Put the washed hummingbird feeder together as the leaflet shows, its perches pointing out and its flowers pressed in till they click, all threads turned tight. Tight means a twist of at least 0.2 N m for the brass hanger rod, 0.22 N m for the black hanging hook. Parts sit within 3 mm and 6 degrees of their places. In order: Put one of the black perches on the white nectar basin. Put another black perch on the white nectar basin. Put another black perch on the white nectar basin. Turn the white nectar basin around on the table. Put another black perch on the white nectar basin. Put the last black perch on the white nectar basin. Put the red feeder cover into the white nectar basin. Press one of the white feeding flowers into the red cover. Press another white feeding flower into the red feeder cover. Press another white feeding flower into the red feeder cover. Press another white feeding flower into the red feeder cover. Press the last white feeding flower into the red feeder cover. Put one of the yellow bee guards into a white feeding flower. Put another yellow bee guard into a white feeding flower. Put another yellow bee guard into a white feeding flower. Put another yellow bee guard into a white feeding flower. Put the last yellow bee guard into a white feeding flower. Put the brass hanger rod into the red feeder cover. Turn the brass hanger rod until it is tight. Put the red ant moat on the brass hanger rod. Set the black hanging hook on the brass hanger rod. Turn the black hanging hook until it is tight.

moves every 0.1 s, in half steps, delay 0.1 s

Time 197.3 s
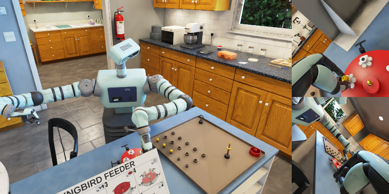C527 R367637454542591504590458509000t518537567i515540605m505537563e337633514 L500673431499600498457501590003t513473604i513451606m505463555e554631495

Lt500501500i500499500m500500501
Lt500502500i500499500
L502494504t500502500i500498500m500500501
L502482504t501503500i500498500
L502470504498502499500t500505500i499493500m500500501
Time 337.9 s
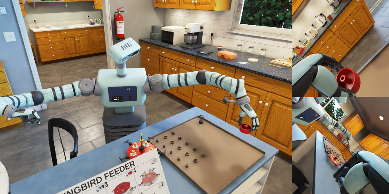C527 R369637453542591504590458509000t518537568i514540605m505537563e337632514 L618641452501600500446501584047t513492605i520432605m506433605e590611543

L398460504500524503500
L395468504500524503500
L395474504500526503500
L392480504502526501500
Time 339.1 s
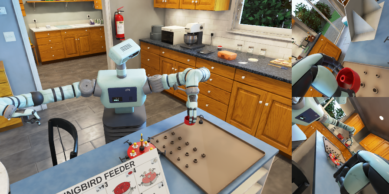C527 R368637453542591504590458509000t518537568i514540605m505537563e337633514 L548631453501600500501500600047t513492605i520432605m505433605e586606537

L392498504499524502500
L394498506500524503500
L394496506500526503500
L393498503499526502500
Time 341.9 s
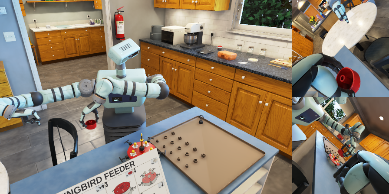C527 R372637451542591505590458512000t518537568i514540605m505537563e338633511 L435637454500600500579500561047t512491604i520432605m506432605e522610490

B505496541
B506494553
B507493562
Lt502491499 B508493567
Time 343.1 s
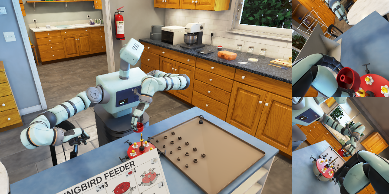C527 R438638416534591524574458552000t518537568i514540605m505537563e380633453 L493638448500600500543500590047t514491604i520432605m506432605e553610521

hold
hold
hold
hold
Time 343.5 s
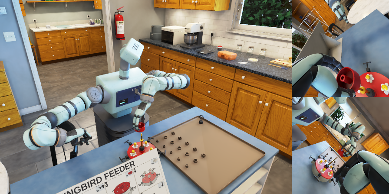C527 R438637416535591524574458552000t518537568i514540605m505537563e381633453 L493637448500600500543500590047t514491604i520432605m506432605e553610521

L503498502
L506498505
L506500505
L506504505
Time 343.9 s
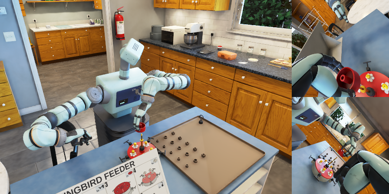C527 R438637416535591524574458552000t518537568i514540605m505537563e381633453 L494638448500600500543500590047t514491604i520432605m506432605e554610521

L505506504498500499500
L505506504t499491500
L502506504
L502506504
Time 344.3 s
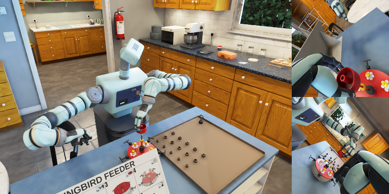C527 R438637416535591524574458552000t518537568i514540605m505537563e381633453 L495640448501600500543500590047t513491604i520432605m506432605e555612521

L502506504
L502506504
L500506503
L500506503498500499500
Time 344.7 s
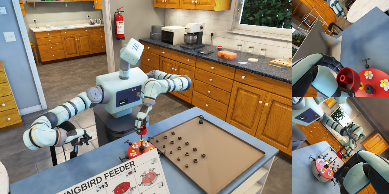C527 R438637416535591524574458552000t518537568i514540605m505537563e381633453 L495642448501600500543500590047t513491605i520432605m506432605e556613521

L502506504
L502506504
L500506503
L500504503
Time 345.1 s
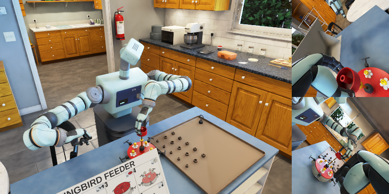C527 R438637416535591524574458552000t518537568i514540605m505537563e381633453 L495644448501600499543500590047t513491605i520432605m506432605e556614521

L499504504t501491499
L499504504
L500504503
L500506503
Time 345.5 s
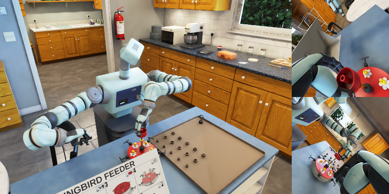C527 R438637416535591524574458552000t518537568i514540605m505537563e381633453 L495646448501600499543500590047t513491604i520432605m506432605e556615521

L500508503
L502508504
L502508504
L500508503
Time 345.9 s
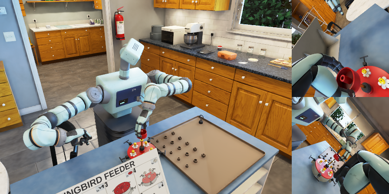C527 R438637416535591524574458552000t518537568i514540605m505537563e381633453 L495648448501600499543500590047t513491604i520432605m506432605e557616521

L500508503
L500508503
L500508503
L499508504
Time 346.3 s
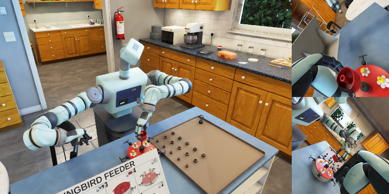C527 R438637416535591524574458552000t518537568i514540605m505537563e381633453 L495651448501600499543500590047t513491604i520432605m506432605e557618521

L500508503
L500508503
L500508503
L500508503
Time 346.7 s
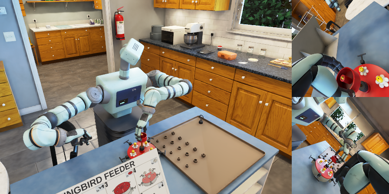C527 R438637416535591524574458552000t518537568i514540605m505537563e381633453 L495653448501600499543500590047t513491604i520432605m506432605e557619521

L500506503
L500504503
hold
hold
L500500503t501493500i499504500m500503500
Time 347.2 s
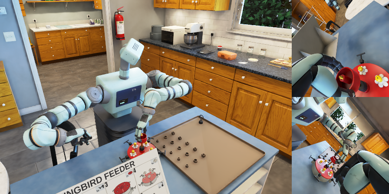C527 R438637416535591524574458552000t518537568i514540605m505537563e381633453 L495654448501600499543500590047t513492604i520432605m506432605e557620521

L502498504t500498500i500501500m500501500
Lt500501500i500499500m500499500
L500494503t500501500i500499500m500499500
L500482503t500502500i500498500m500498500
L501468506t500502500i500497500m500497500
L509460512500494500500t500506500i500494500m500493500
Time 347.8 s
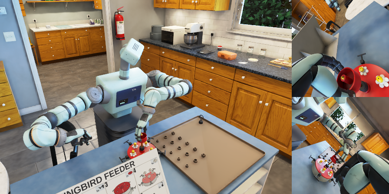C527 R438637416535591524574458552000t518537568i514540605m505537563e381633453 L495651448501600499543500590052t513494604i520429605m506430605e557618521

L520458520500488500500t500510500i500490500m500489500
L547464537500480500500t500507500
L570472557500474500500
L583480566500470500500
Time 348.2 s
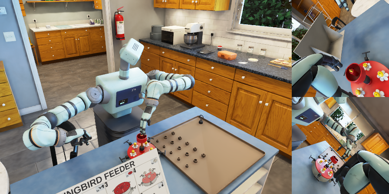C527 R438637416535591525574458552000t518537568i514540605m505537563e381633453 L505644456501600499529501596070t513502604i520420605m506420605e565611529

L587488570503466500500
L587494570503466500500
L587496570503466500500
L587498570503466500500
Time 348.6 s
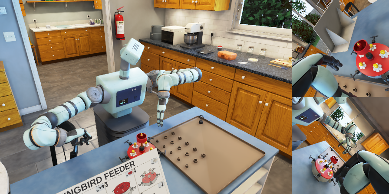C527 R438637416535591524574458552000t518537568i514540605m505537563e381633453 L524643470501600499504501600070t513502604i520419605m506419605e578607546

L587498570502468501500
L589498571502468501500
L589498571503466500500
L587498570503466500500
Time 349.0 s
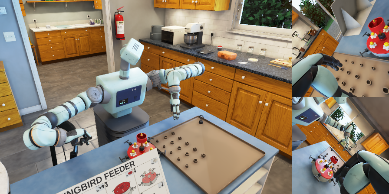C527 R438637416535591524574458552000t518537568i514540605m505537563e381633453 L543643486500600500479501598070t513502604i520419605m506419605e586605567

L586500572503466500500
L589502571501466498500
L589506571501466498500
L587510570503466500500
